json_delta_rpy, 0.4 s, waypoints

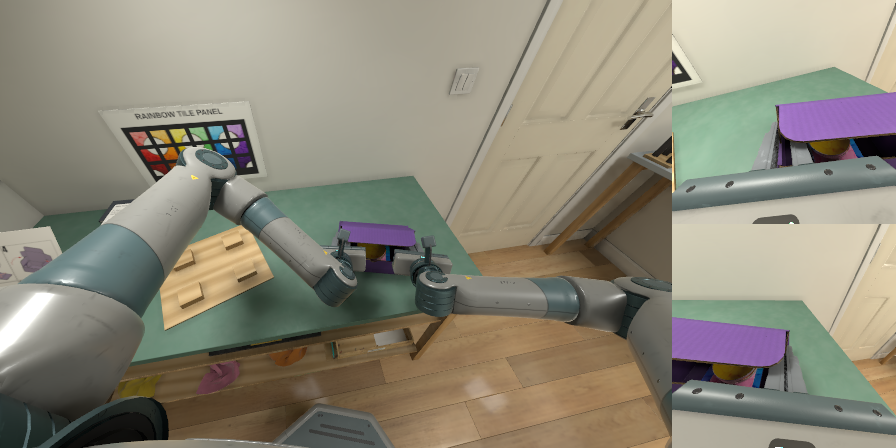R 624 -138 110, 89 4 -45, 3 -100 -3, 2. L 612 64 108, 89 6 -46, 8 -100 3, 17. Base. Head 9 46. Camera 136 11 662, 69 10 -72, 15 -99 0

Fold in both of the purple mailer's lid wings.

{"right": {"position": {"x": -3.4, "y": 0.0, "z": -6.8}, "rotation": {"roll": 0.2, "pitch": -2.4, "yaw": 0.0}, "grip": 0.00}, "left": {"position": {"x": -2.8, "y": 3.6, "z": -5.2}, "rotation": {"roll": 0.2, "pitch": -3.2, "yaw": -0.1}, "grip": 0.16}, "head": {"pan": -0.1, "tilt": 0.0}}
